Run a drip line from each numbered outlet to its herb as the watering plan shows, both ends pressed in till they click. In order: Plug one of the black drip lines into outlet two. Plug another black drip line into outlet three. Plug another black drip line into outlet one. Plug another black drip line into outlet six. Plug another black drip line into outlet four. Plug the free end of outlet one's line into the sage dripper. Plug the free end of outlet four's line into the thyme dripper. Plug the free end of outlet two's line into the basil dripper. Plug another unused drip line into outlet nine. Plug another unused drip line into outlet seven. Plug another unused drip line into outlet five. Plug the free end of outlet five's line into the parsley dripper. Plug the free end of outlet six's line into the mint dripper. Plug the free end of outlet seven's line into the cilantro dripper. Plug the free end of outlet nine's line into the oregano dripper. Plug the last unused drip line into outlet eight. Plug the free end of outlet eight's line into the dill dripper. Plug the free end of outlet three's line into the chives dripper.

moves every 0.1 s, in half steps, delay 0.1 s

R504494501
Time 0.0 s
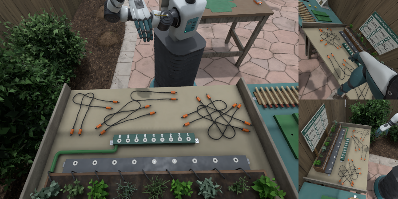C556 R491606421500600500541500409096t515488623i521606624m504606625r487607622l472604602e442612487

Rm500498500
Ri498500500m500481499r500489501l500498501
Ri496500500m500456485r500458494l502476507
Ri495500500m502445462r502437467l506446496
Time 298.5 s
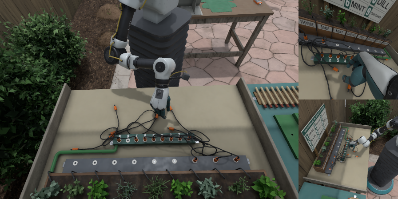C556 R515662341522597493462502407015t515525625i515569625m506543574r490540566l479539559e450633415

R530508511518444510500
R528508512518444510500
R526508512517442508500
R526508514517442508500
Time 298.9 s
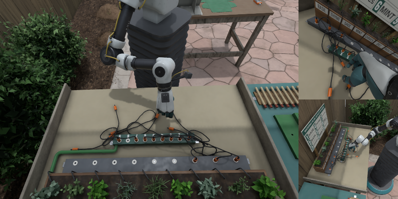C556 R520664344513598513500513401015t515525625i515569625m506543574r490540566l479539559e448629409

R523508515517442506500
R523508515516442503500
R519508514516442501500
R517506516517442497500
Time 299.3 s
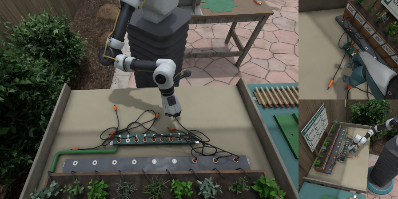C556 R524666347501596527538525411015t515525625i515569625m506543574r490540566l479539559e448626403

R515506517515442495500
R512506519513442495500
R510508519514442493500
R508508518514442491500
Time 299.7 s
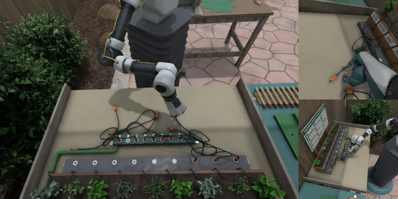C556 R526668351490593535570532437015t515525625i515569625m506543574r490540566l479539559e450623398

R504508517515442487500
R502508519514444484500
R500506520512446482500
R500508520512446480500
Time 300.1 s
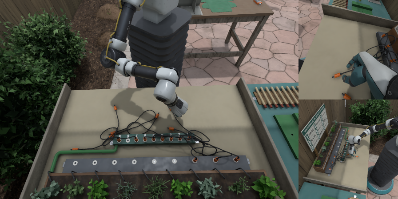C556 R527670355482590539592530473015t515525625i515569625m506543574r490540566l479539559e454622395

R498508520513444478500
R496510520513446476500
R494508519511450476500
R492506519511458478500
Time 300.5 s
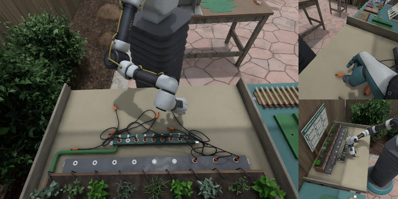C556 R526672358480590539598516512015t515525625i515569625m506543574r490540566l479539559e458623393

R495512515508468481500
R496524511507476487500
R499530506
R500526502500496498500
